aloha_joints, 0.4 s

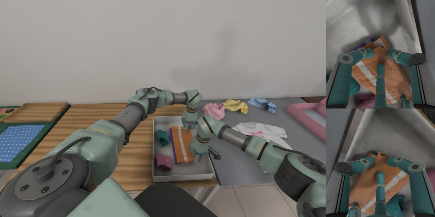R joints 76 -7 -98 69 -128 94 96, 474 121 833, -2 1 -100, -68 73 2, 30, tips 0 -23 147, 20 11 146, -20 11 146. L joints 79 27 -97 55 -118 89 -45, 624 255 833, -1 1 -100, 68 -74 -1, 30, tips 0 24 147, 20 -11 146, -20 -12 147. Torso joints 394. Base. Head 37 39. Camera 96 54 1440, 61 47 -63, 61 -80 0
[1.373, 0.467, -1.692, 0.958, -2.064, 1.556, -0.778, 0.21, 0.000, 0.024, 0.147, 0.020, -0.011, 0.146, -0.020, -0.012, 0.147, 1.329, -0.120, -1.708, 1.207, -2.237, 1.648, 1.678, 0.21, 0.000, -0.023, 0.147, 0.020, 0.011, 0.146, -0.020, 0.011, 0.146, 0.394, 0.000, 0.000, 0.000, 0.650, 0.682]

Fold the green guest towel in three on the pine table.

[1.398, 0.477, -1.697, 0.983, -2.063, 1.578, -0.774, 0.21, 0.000, 0.023, 0.147, 0.020, -0.011, 0.146, -0.020, -0.012, 0.146, 1.351, -0.116, -1.701, 1.226, -2.228, 1.666, 1.681, 0.19, 0.000, -0.021, 0.146, 0.017, 0.010, 0.145, -0.018, 0.011, 0.146, 0.394, 0.000, 0.000, 0.000, 0.649, 0.682]
